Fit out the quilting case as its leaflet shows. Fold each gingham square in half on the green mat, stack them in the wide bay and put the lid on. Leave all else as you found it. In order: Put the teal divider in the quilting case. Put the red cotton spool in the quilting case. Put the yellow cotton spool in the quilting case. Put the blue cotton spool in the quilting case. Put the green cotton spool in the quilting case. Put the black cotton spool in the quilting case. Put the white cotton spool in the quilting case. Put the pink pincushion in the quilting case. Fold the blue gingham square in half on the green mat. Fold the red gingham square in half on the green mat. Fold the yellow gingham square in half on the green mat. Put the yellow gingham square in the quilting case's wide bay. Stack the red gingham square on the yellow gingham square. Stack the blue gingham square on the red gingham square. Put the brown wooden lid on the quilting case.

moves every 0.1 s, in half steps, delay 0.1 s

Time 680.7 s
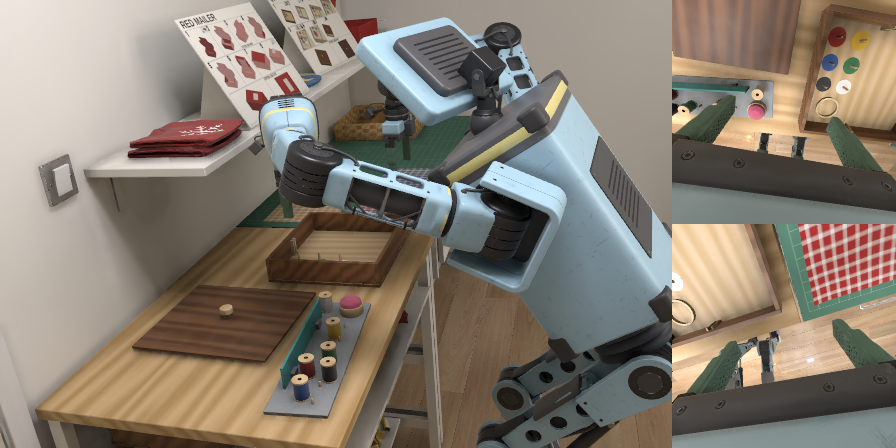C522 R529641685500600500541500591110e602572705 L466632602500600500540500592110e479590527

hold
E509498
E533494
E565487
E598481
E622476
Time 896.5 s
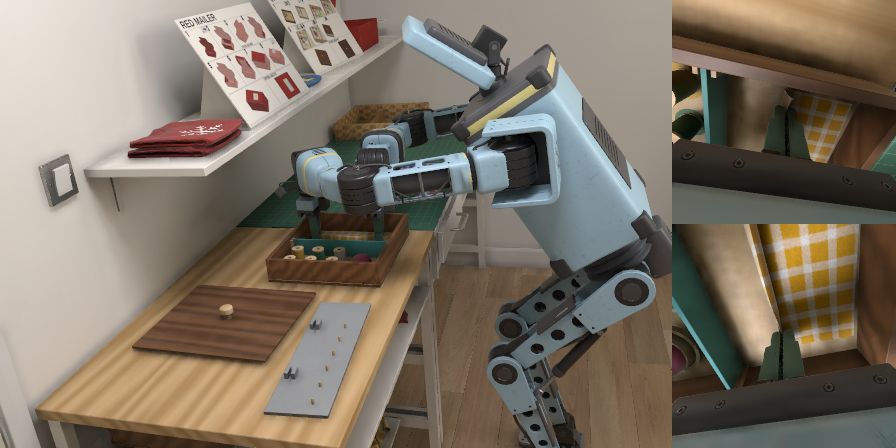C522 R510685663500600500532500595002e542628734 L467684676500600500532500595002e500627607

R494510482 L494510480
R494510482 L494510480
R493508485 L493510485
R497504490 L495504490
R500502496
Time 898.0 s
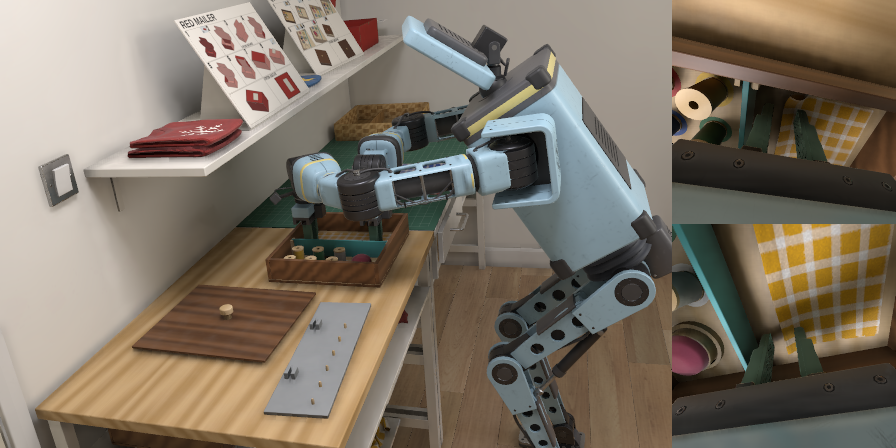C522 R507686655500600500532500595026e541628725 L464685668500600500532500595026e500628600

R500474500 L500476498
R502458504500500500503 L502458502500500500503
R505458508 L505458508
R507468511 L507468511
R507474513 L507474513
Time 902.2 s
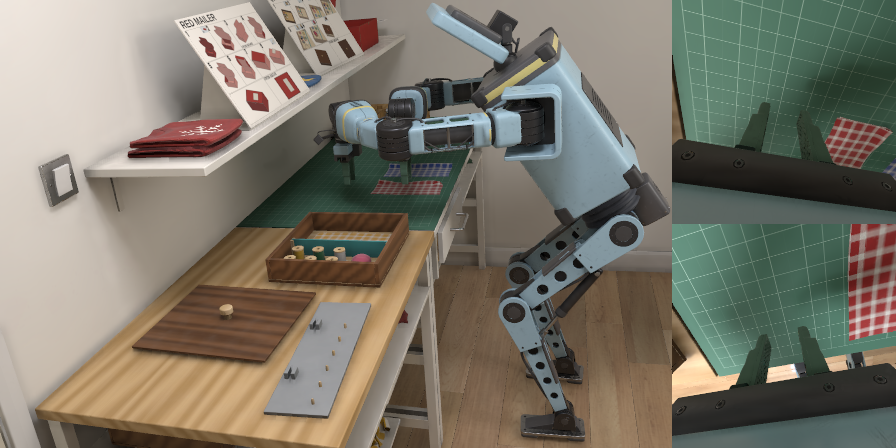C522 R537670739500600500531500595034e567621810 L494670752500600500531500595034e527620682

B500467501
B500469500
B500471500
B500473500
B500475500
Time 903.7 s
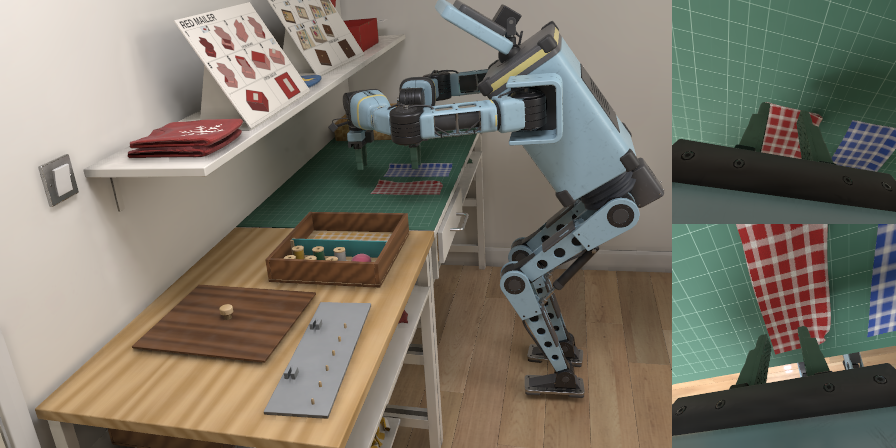C522 R548670772500600500531500595034e578621842 L504670784500600500531500595034e538620715

hold
hold
R511506507 L511506507
R523514514 L523514516
R534520521 L536520525
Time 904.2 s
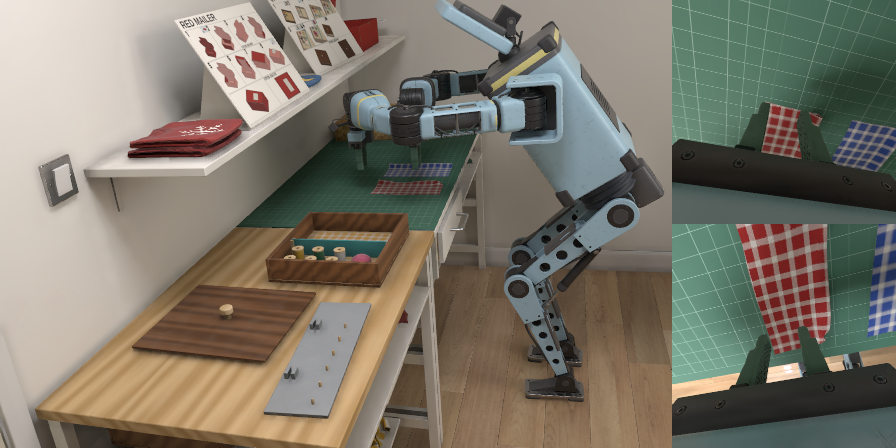C522 R549671772500600500531500595034e578621843 L505670784500600500531500595034e538621715

R540524527 L542524529
R542524529500502500500 L545526531
R542524527 L545526531
R542526527 L544524529500502498500
R542524527 L542524529
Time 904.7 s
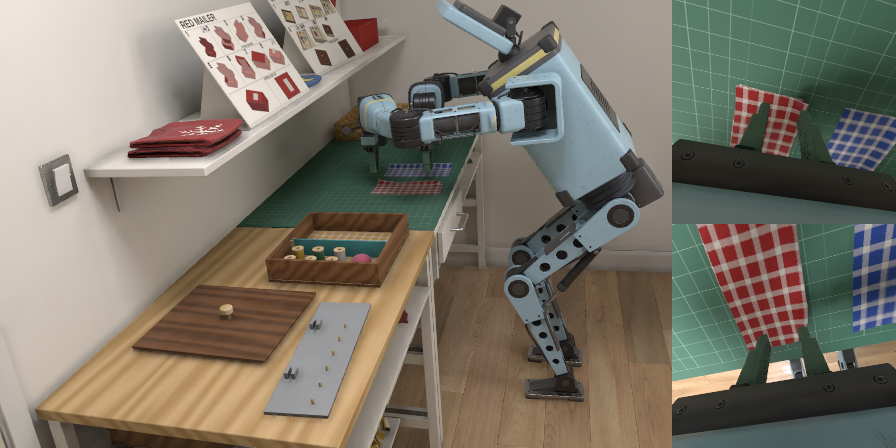C522 R559677779500600500532500595034e580626853 L516677792499600500531500595034e538624718

R534520521 L536520523
R523514516 L525514516
R513508507 L513508509
R504502502
L500500500
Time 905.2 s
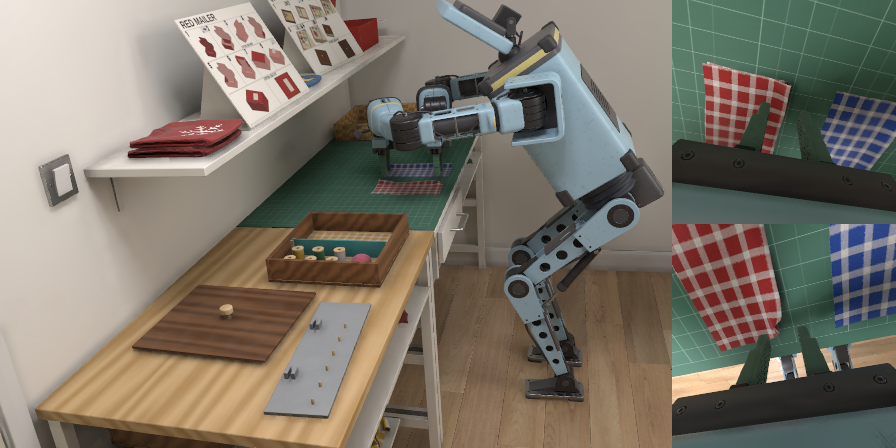C522 R567681784500600500532500595034e582629859 L524681798500600500532500595034e539627722

hold
hold
R498506500 L498506500
R498512500e500498502 L498512502
R498518500 L500518502
R496520502 L500520502
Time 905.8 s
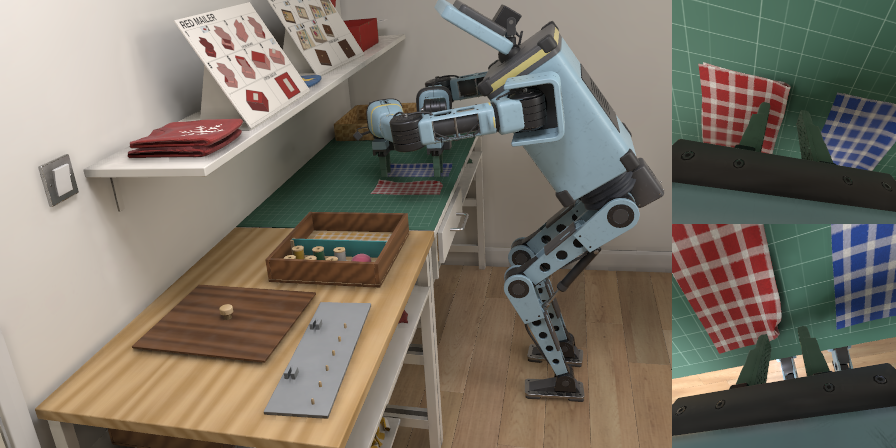C522 R567683784500600500532500595034e582629859 L524683798500600500532500595034e539628722

R498518502 L498518502
R498514500 L498514502
R498514500 L500512502
R500516500 L500514502
R500516500 L500516500
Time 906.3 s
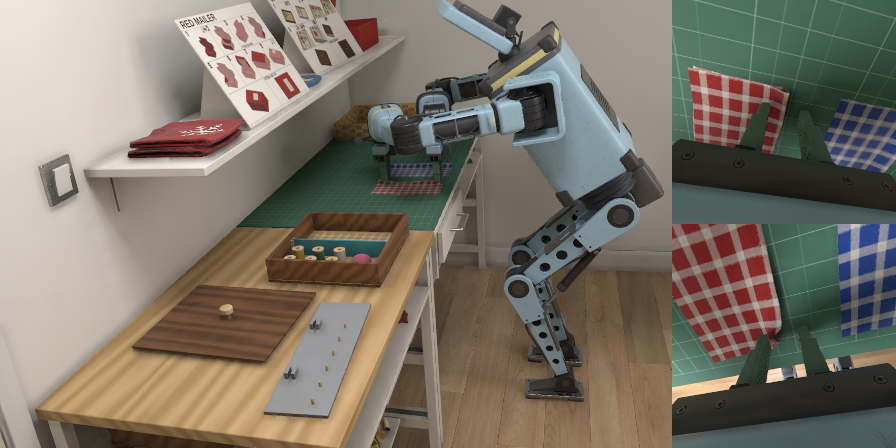C522 R566688784500600500532500595034e582632859 L524687798500600500532500595034e539630723

R500514500500500500496 L500516500500500500496
R500508498 L500508498
R498504496500500500496 L500502496500500500494
R498500494 L498500494
R500500496500500500495 L498500496500500500496
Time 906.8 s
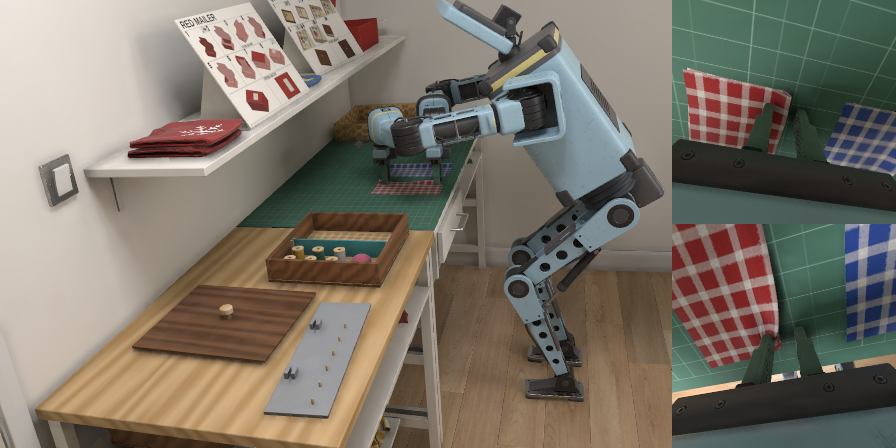C522 R566690784500600500532500595026e582633859 L524690798500600500532500595025e540631723

R500500496 L498500496
R498500496500500500496 L498500496500500500496
R498500496 L498500494
R498500496500500500496 L500500494500500500495
R500500496 L500500496
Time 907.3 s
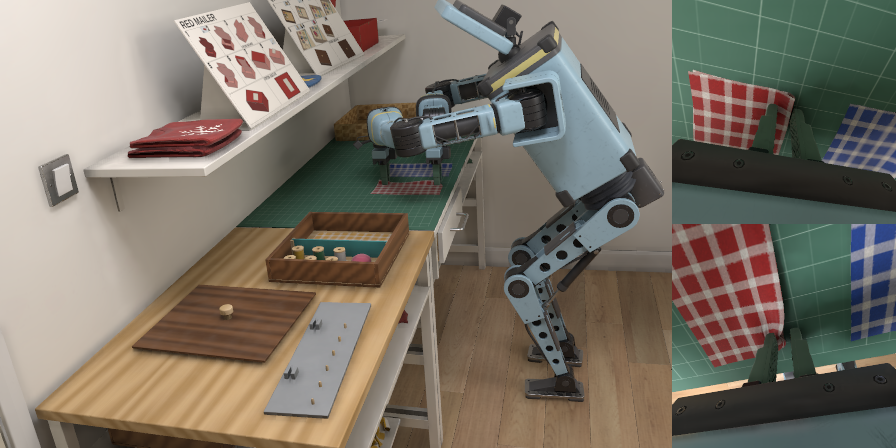C522 R566690782500600500532500595013e582633858 L523690797500600500532500595012e539631722

R500500496500500500496 L500500496500500500497
R498500496 L498500496
R498500494500500500497 L498500496500500500497
R500500494 L498500496
R500500496500500500497 L500500496500500500497
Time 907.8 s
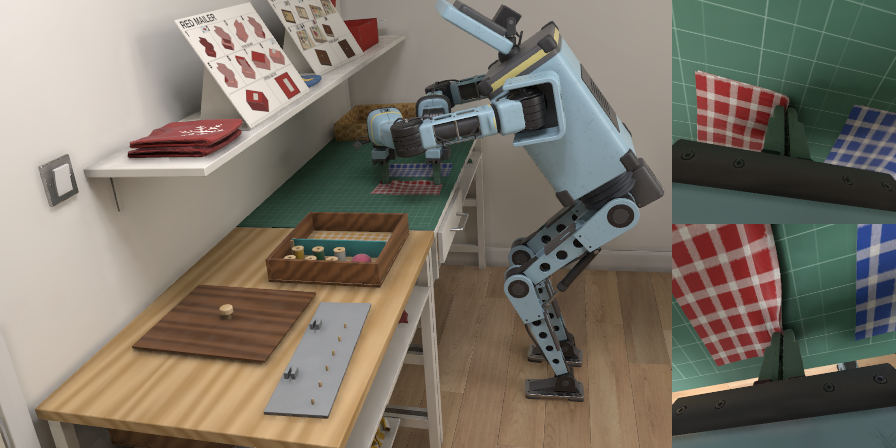C522 R565690781500600500532500595002e582633857 L523690796500600500532500595002e539631720

R498500496 L500500496
R498500496 L498500496
L498500496
hold
hold
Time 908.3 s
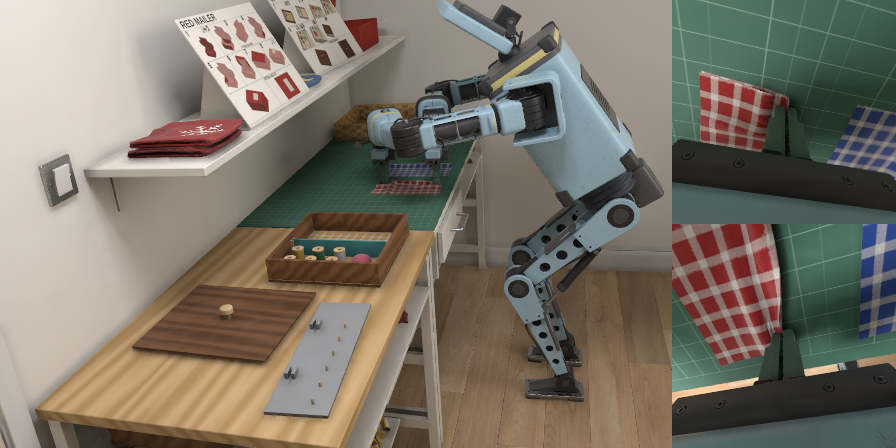C522 R565690780500600500532500595002e581633856 L523690795500600500532500595002e539631719

hold
R500492498 L500492500
R500480498 L500480500
R500470498 L500470498
R500464500 L500464498
R500462500 L500462500
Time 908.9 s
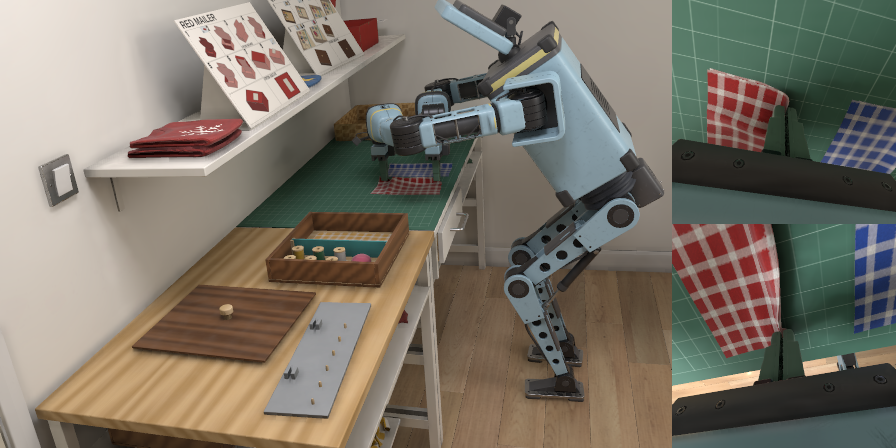C522 R565685780500600500532500595002e581632855 L522685794500600500532500595002e539629719

R500462498 L500462500
R500462498 L500462498
R500460498e498474500 L500462498
R500462498e498474500 L500460498
R500462498e498478500 L500462500
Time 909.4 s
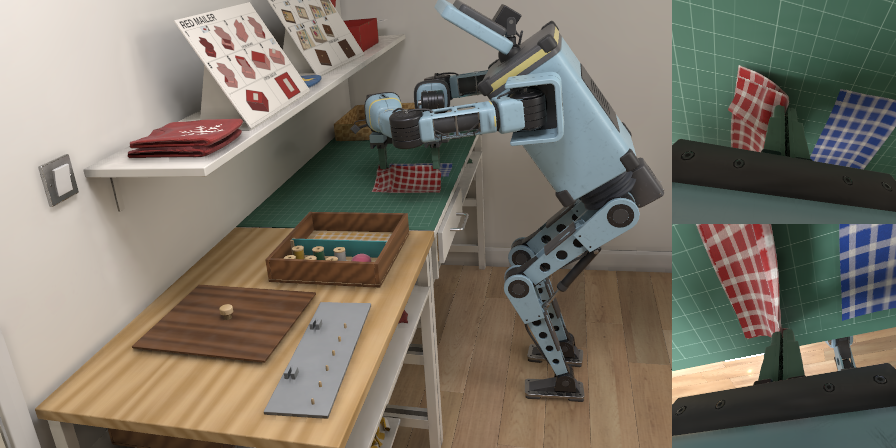C522 R565675780500600500532500595002e580626855 L522674794500600500532500595002e538624719

R500462498e498478498 L500464498
R500464498 L498462500
R500470498 L500470498
R498480500 L500480498
R492494495 L492494495
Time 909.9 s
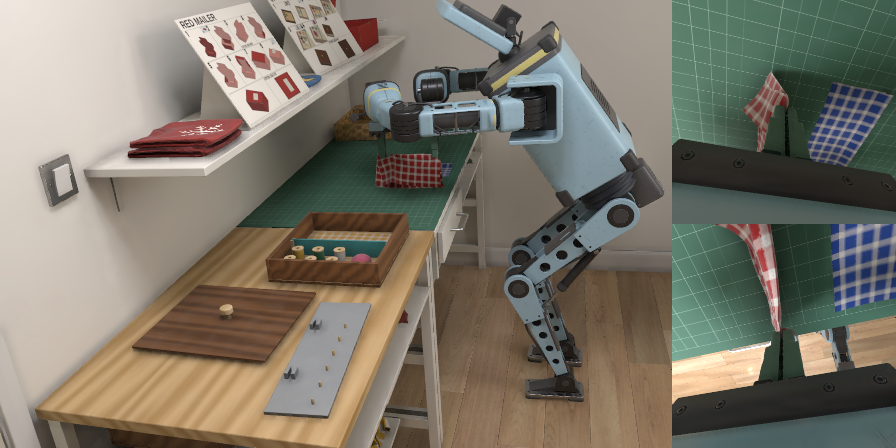C522 R565665779500600500532500595002e580620854 L522665794500600500532500595002e538619719

R483506489 L483506491
R475512490 L475512490
R472510496 L471512494
R472506500 L470508500500500502500
R472504504 L470502504
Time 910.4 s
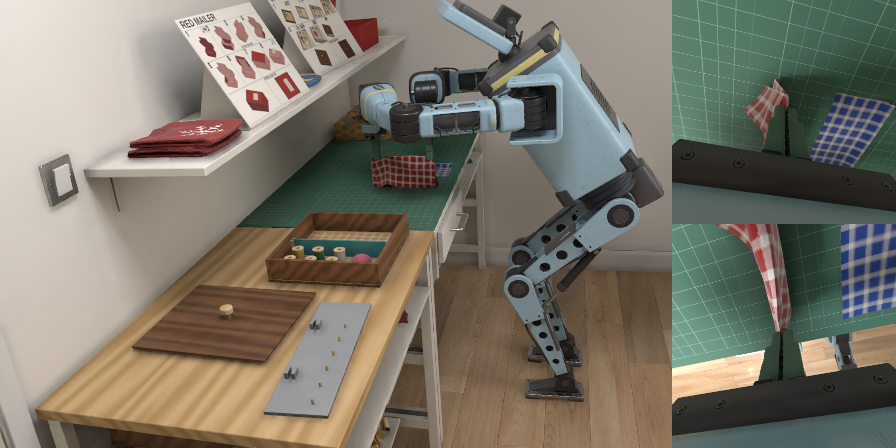C522 R559667778501600500532500595002e579620852 L517667792501600500532500595002e538620718

R470502504 L470500506
R470500504 L470500506
R470500504 L470500504
R472500506500500502500 L474500504
R484500503 L484500503
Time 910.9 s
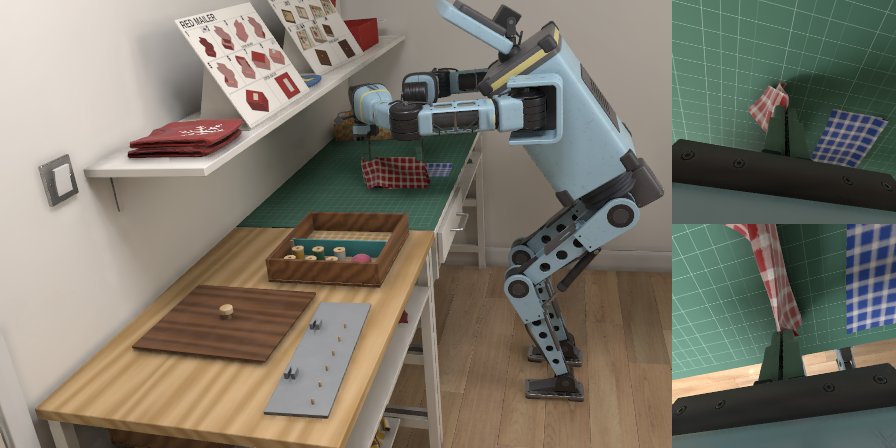C522 R551667779500600500532500595002e579621850 L509667793500600500532500595002e539619722

hold
L500500500
hold
hold
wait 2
R500500496 L498500496
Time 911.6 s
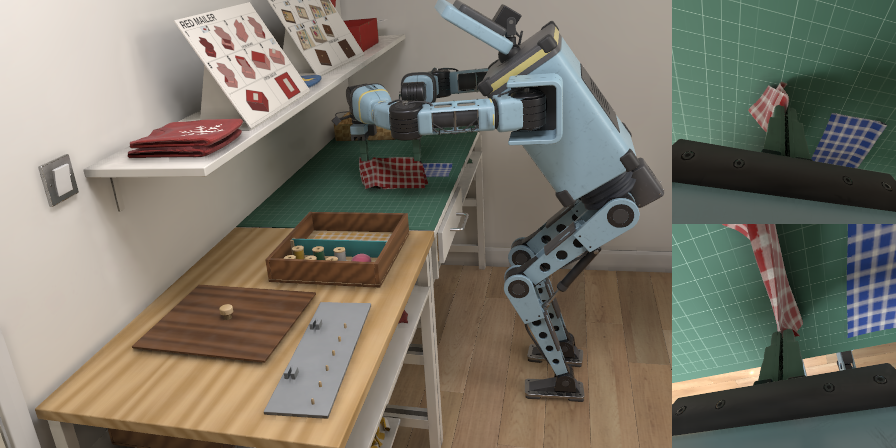C522 R550667779500600500532500595002e579620850 L507667793500600500532500595002e539619723

R499500490 L493500492
R499500486 L491500491
R499500488 L493500490
L496500494
R502500498 L498500498
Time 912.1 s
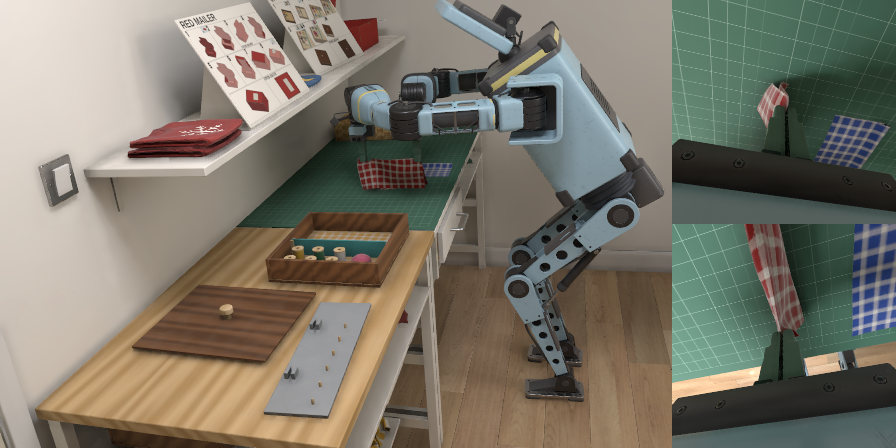C522 R550667777499600500532500595002e578620848 L506667791500600500532500595002e539619722

hold
hold
hold
hold
hold
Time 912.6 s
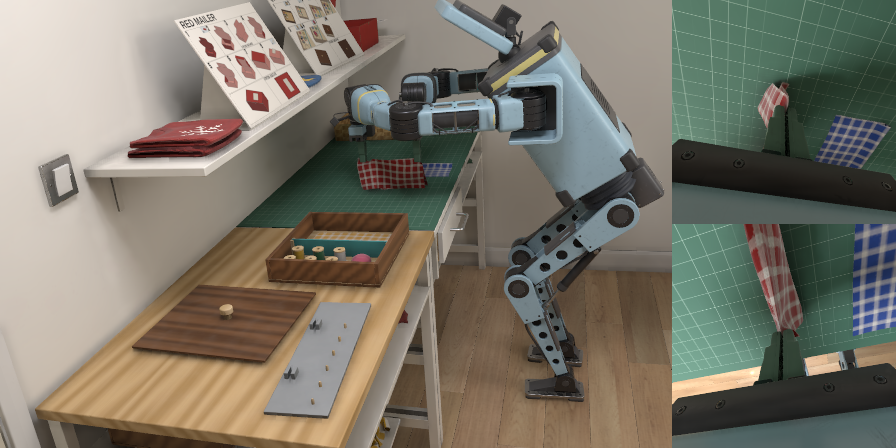C522 R550667777499600500532500595002e578620848 L506667791500600500532500595002e539619722

hold
B500503500
B500506500
B500509500
B500512500
B500515500
B500517500
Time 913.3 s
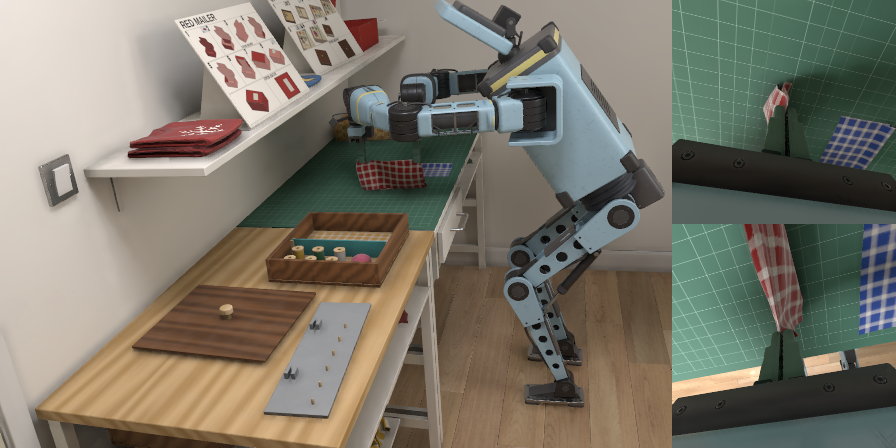C522 R549667773499600500532500595002e577620844 L505667788500600500532500595002e537619718

B500520500
B500523500
B500525500
B500527500
B499530500
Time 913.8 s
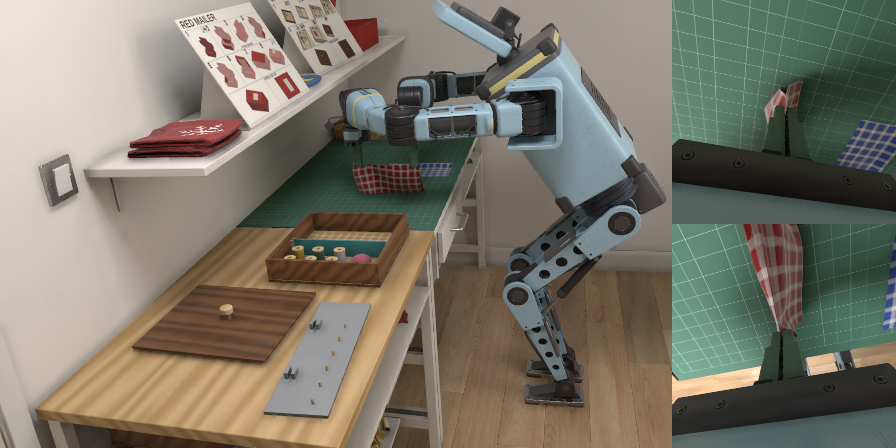C522 R545667762499600500532500595002e574620833 L501667777500600500532500595002e534619707

B499532500
B500533500
B500535500
B500536499
B500537499
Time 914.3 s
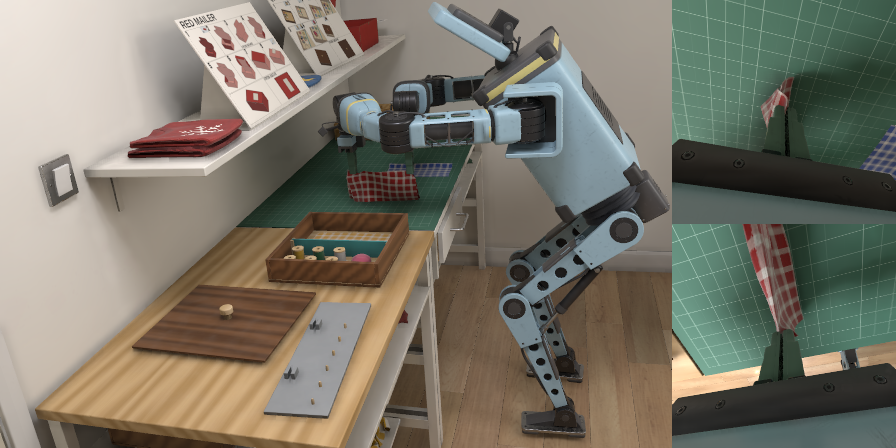C522 R540667745499600500532500595002e568620816 L496667760500600500532500595002e529619691

B500538500
B500539500
B500539500
B499539500
B499539500
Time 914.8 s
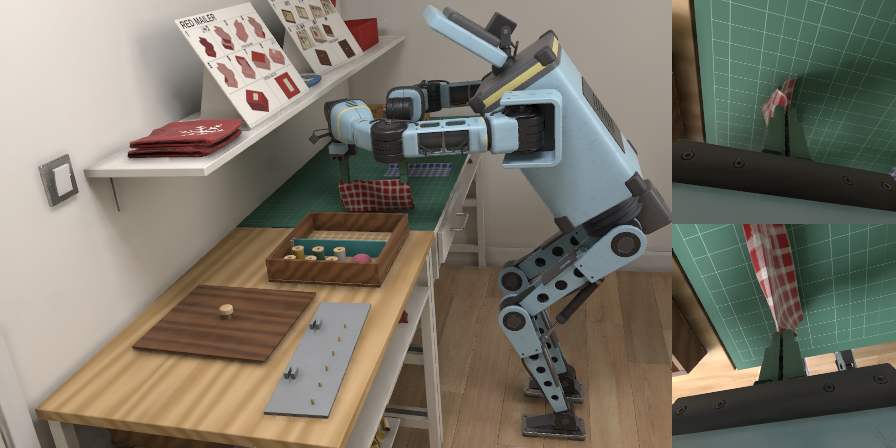C522 R533667726499600500532500595002e562620797 L490667740500600500532500595002e522619671

B500539500
B500539500
B500538500
B500536500
B500534500
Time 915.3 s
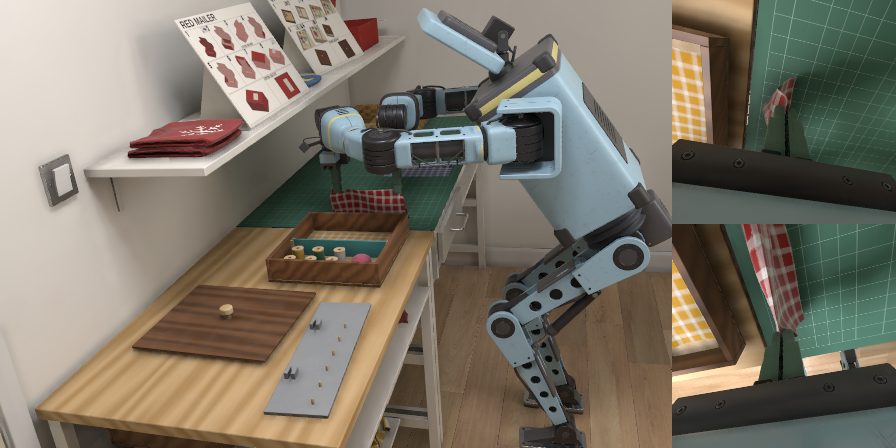C522 R527667705499600500532500595002e556620776 L483667720500600500532500595002e516619650

B500533500
B500532500
B500530500
B499528500
B499526499
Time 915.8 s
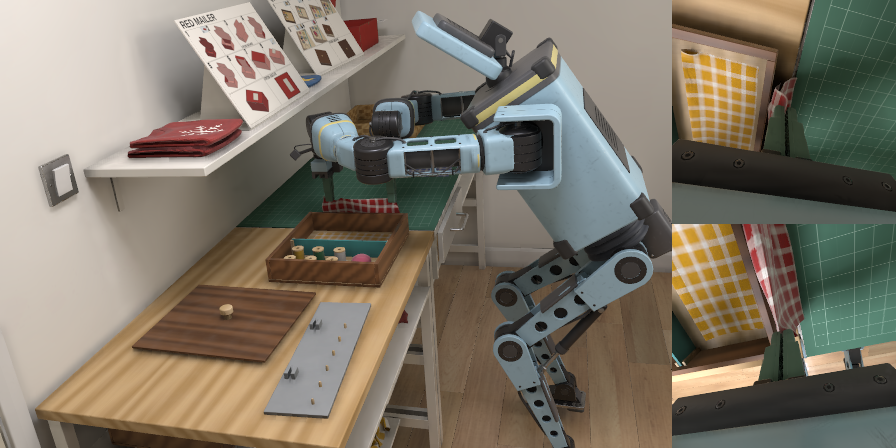C522 R521667688499600500532500595002e550620759 L478667703500600500532500595002e510619633

B500523499
B500521500
B500518500
B500515500
B500512500
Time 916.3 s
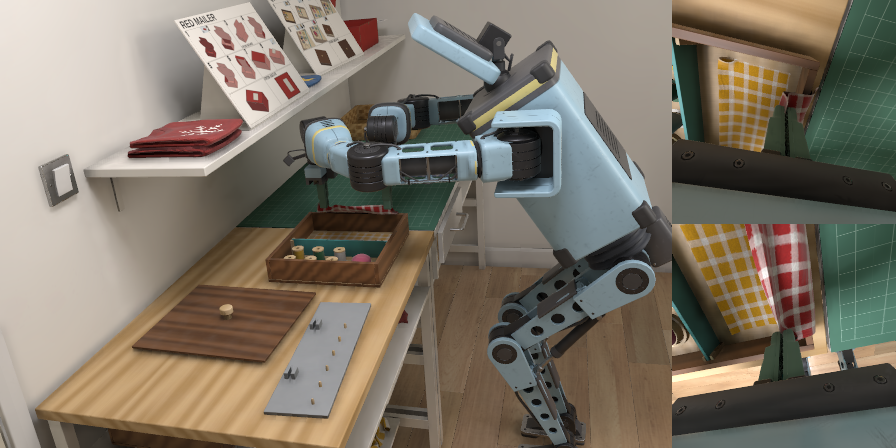C522 R518667676499600500532500595002e547620748 L474667691500600500532500595002e506619622

B500509500
B500506500
hold
hold
hold
